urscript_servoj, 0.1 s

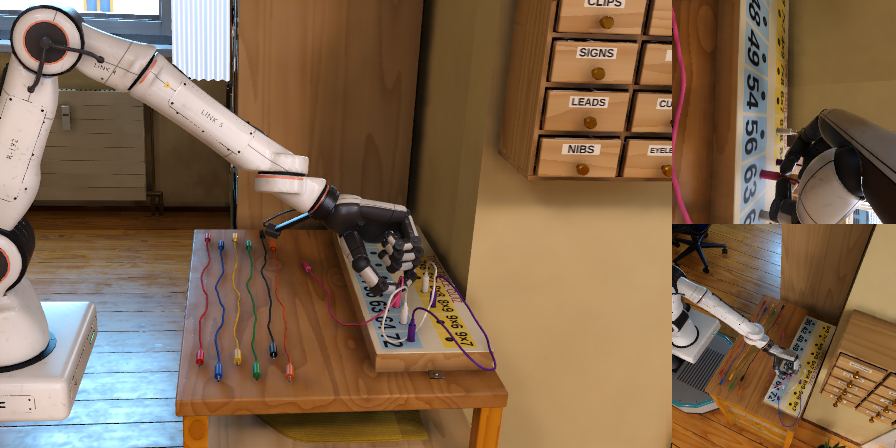R joints -5 12 115 -113 11 55, 734 -10 846, 44 -56 -70, 80 61 2, 0, tips 24 53 154, 27 80 156, 9 61 99, -14 59 88, -30 55 79. Torso joints 332. Base. Camera 454 -1250 1438, 12 93 -35, 99 -11 5
servoj([-0.0870, 0.2123, 2.0047, -1.9690, 0.1912, 0.9597])
rq_move(255)
set_thumb([0.024, 0.053, 0.154])
set_index([0.027, 0.080, 0.156])
set_middle([0.009, 0.061, 0.099])
set_ring([-0.014, 0.059, 0.088])
set_little([-0.030, 0.055, 0.079])
set_torso([0.332])
set_base([0.000, 0.000, 0.0000])

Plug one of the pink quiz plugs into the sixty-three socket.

servoj([-0.1026, 0.1871, 2.0118, -1.8476, 0.2018, 0.8397])
rq_move(246)
set_thumb([0.025, 0.048, 0.155])
set_index([0.025, 0.085, 0.156])
set_middle([0.009, 0.061, 0.102])
set_ring([-0.014, 0.059, 0.090])
set_little([-0.030, 0.055, 0.084])
set_base([0.000, 0.000, -0.0002])
